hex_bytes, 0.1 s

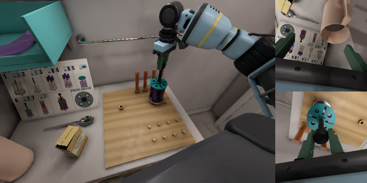R 119 284 461, 0 100 2, -70 1 -71, 30. L -421 200 37, -16 90 39, -93 0 -37, 110. Base. Camera 561, 0 71 70, 100 0 0

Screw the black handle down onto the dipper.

800800800808805A96C4B800800800800800800000800800800
